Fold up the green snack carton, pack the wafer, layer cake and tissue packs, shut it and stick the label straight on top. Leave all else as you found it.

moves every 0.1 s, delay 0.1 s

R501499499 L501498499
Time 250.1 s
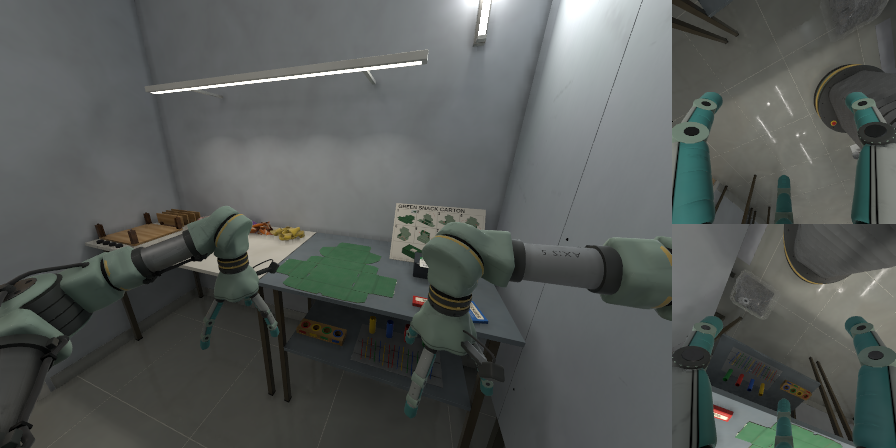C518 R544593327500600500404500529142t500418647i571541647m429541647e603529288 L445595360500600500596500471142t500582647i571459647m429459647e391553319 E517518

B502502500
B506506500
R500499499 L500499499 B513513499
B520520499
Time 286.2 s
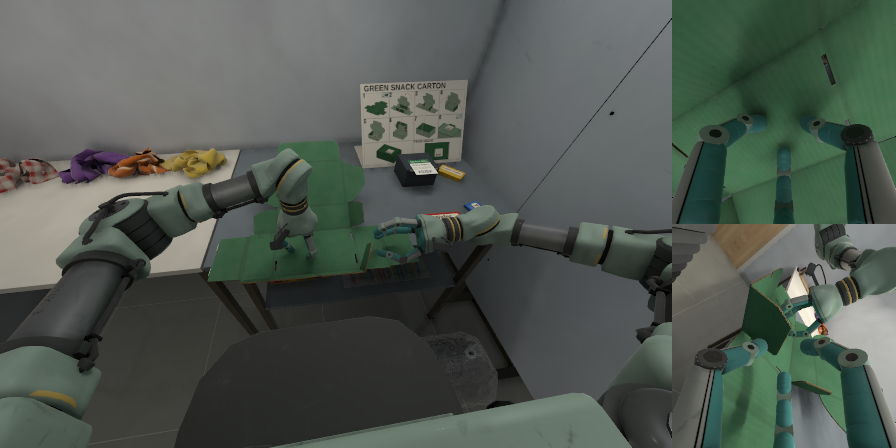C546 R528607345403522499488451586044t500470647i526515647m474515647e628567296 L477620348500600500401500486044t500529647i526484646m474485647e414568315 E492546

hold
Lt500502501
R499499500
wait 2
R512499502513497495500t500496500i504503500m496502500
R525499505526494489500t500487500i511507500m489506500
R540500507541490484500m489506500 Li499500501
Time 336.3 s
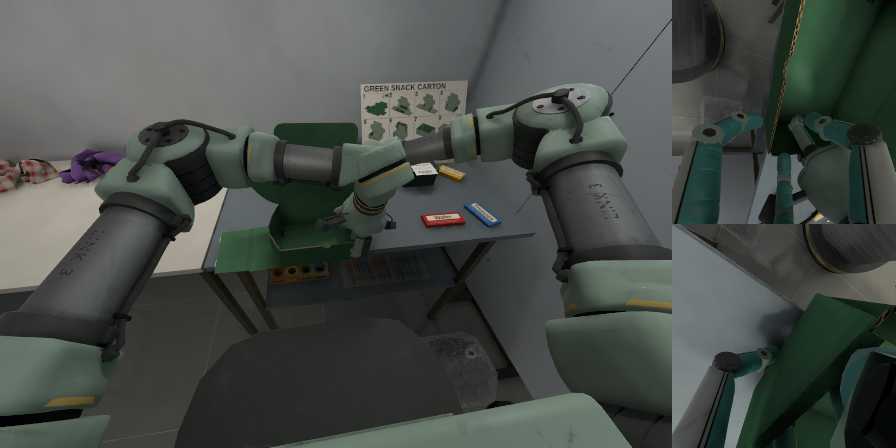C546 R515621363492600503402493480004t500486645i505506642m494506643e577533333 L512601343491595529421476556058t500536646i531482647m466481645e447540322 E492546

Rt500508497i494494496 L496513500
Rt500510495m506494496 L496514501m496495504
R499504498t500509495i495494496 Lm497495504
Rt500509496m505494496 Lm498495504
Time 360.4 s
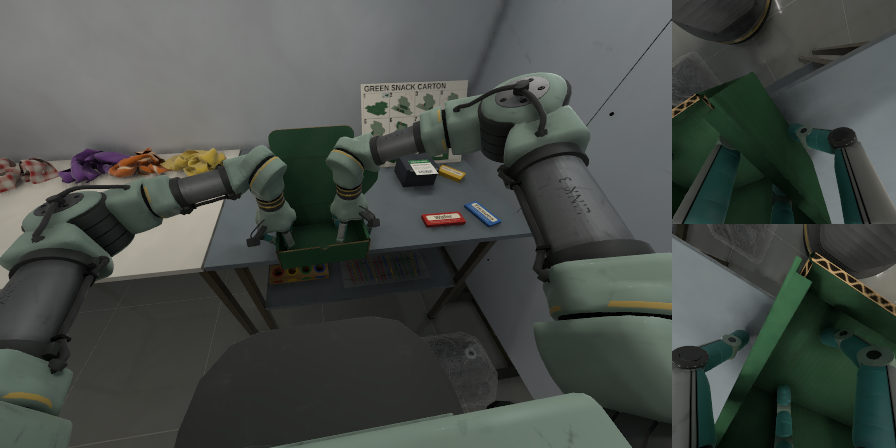C546 R509620361505600501401505486089t500448647i547526646m455526646e564530335 L463619352499600506402500483007t500514643i506492642m494492641e404561312 E492546

Ri499500502m505498501 L501496500t500503500i503499500m497499500
Ri498500502 L502496499t500509501i510496502m489496502
Ri497500502 L502496499t500514502i520493503m480493503
Rm505499501 Lt500513502i519493503m479493504
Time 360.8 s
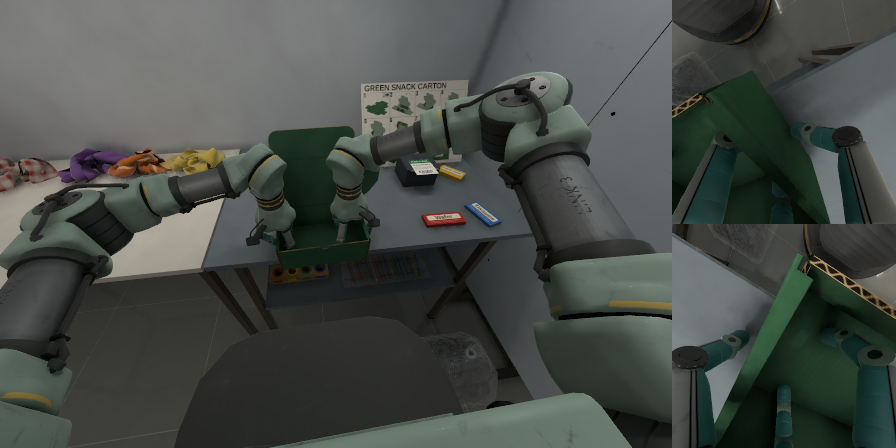C546 R509620361505600501401505486089t500448647i547526647m455525646e564530334 L463618352499600506402500483020t500521644i513489643m487489643e404561312 E492546

Ri497501502m505499501 Lt500509502i512496502m488496503
Ri496501502
Li501500501
hold
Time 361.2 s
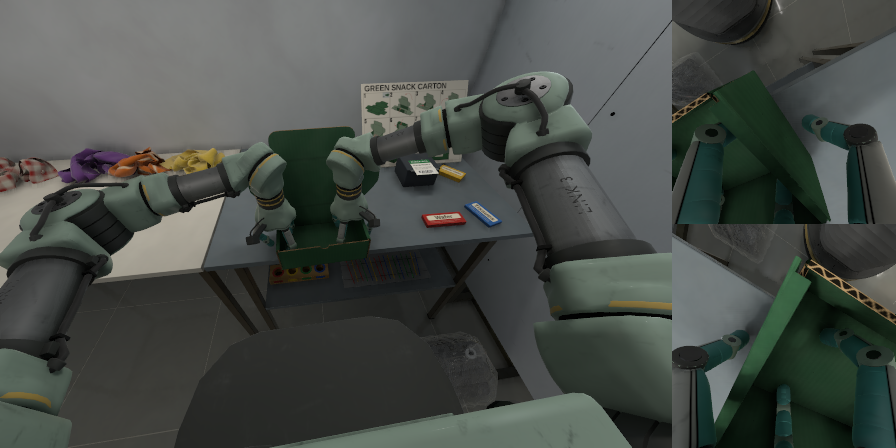C546 R509620360505600501401505486089t500448647i546526647m454526646e564530334 L464618352499600506401500483050t500533646i528484647m472483646e404561312 E492546

Ri496501501m505500500 Li500500501
Ri495501501 Lt500501500
hold
L500500499
hold
Ri494500501
Rm506500501
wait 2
L500486500
Ri493500501 L500471500
L500450497
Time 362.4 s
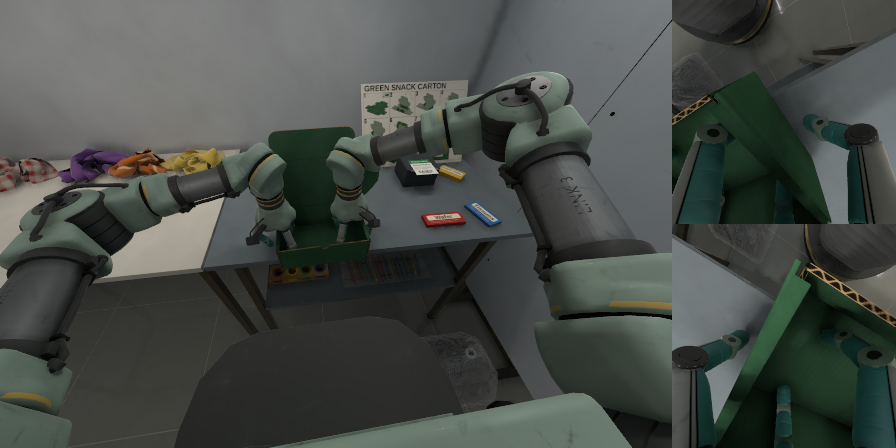C546 R509620360505600501401505486089t500448647i546526646m454526647e564530334 L463616352499600506401500483050t500533646i528484647m472483646e404559312 E492546

L499437494500501499500t500503500i503498500m497499500
L495434491499508493500
Ri492500501 L490439490499517485500
Rm507500500 L479452491506527477500
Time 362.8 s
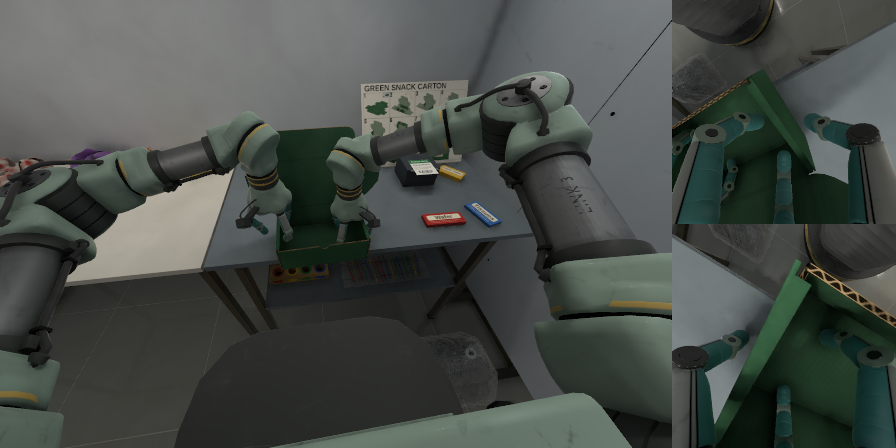C546 R509620360505600501401505486089t500448647i546527646m454526647e564530334 L463598350503600506401503486055t500535646i530482647m470483646e401548310 E492546

Ri492499501 L469464493515533471500
L460475494523537467500
L455480496528537466500
Rm507500501 L453483498530537466500
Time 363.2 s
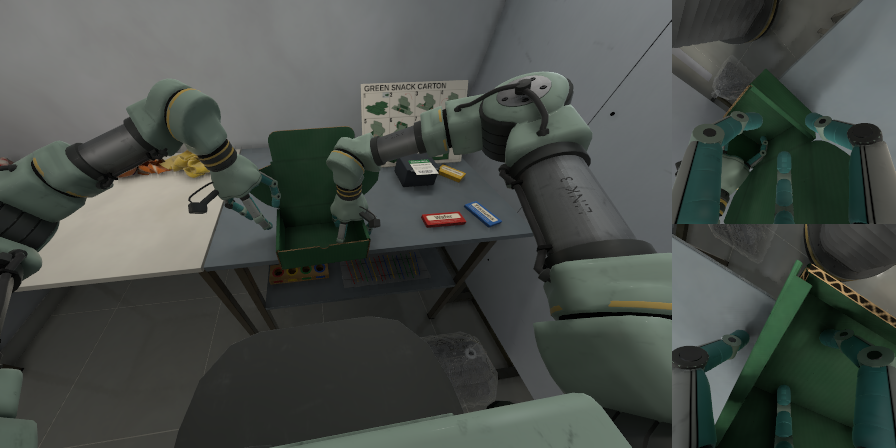C546 R510620360505600501401505486089t500448647i546526646m455526646e564530334 L455587348535593513408532523056t500536646i531482647m469482646e381556295 E492546

L452485502532536467500
Ri491499501 L450489509536534469500
L449493515540530470500
L451496520542526472500
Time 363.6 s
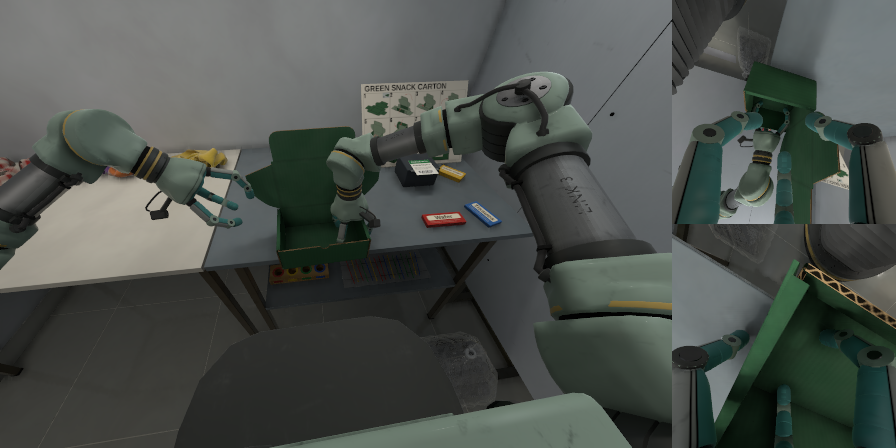C546 R510620361505600501401506486088t500448647i546526646m455526647e565530335 L441582349571568520440543567056t500536646i531482647m469482646e369568278 E492546

Ri491499502 L456498523541523473500
L468500532535519475500
Rm507501501 L482503543526514477500
Ri491500501 L499505552517510478500
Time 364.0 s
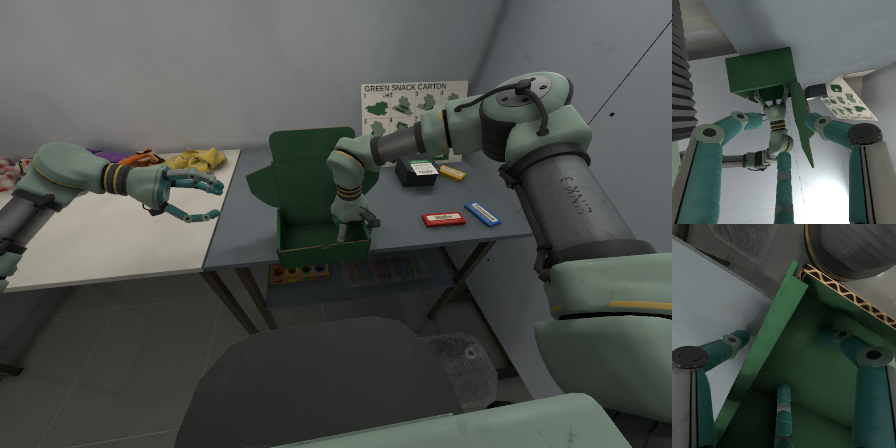C546 R510620361505600501401506486088t500448647i546526647m455526647e565530335 L428581357591535521469523592056t500536646i531482647m469482646e372577278 E492546

Rm506501500 L519506557510506480500
L537506553506504484500
Rm505501500 L551505540503502490500
Ri490500501 L553504524
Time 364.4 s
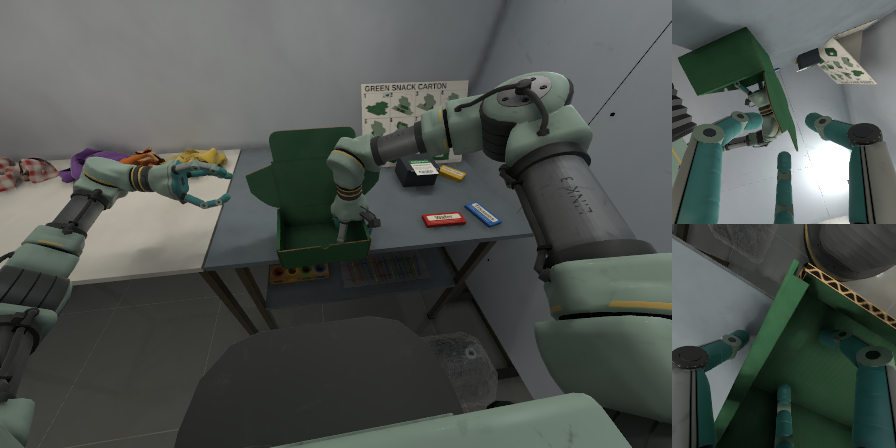C546 R510620360505600501401505486088t500448647i546526647m456526646e565530334 L433582373598513517481517597056t500536646i531482647m469482646e388579295 E492546

L540502507
L523501493
Rm505501501 L511500481500500500500
Rm504501501 L507499473500501500500
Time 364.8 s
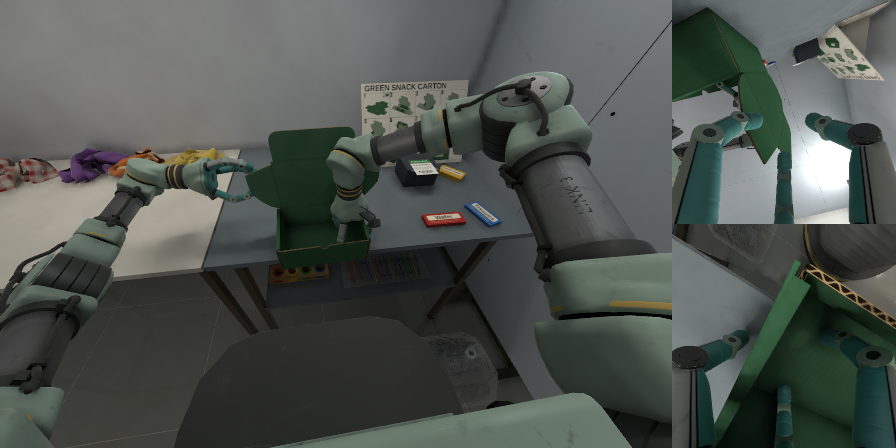C546 R510620360505600501401505486088t500448647i546526647m456526646e564530334 L445583376598511517482517597056t500536646i531482647m469482646e390583296 E492546

L511499469500505500500
L516499470500509500500
Ri490500501 L523499475501513500500
L529500481502515500500
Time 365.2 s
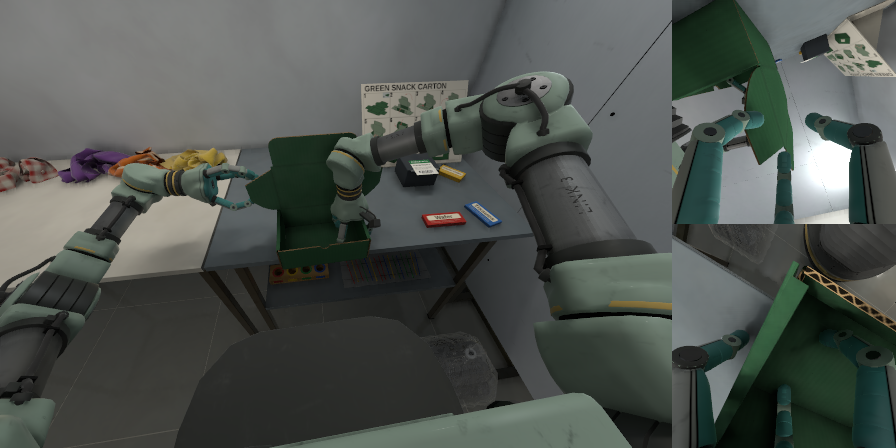C546 R510620360505600501401506486088t500448647i545526647m455526646e565530334 L448583368599511512487517598055t500536646i532485646m469482646e387586291 E492546

L533500490504515500500i500496500
L534500497505513500500i498498500m501500500
L532500502504506500500t500496499i493502499m506503499
Rm504501501 L530500503504498500500t500491498i488507497m511506497
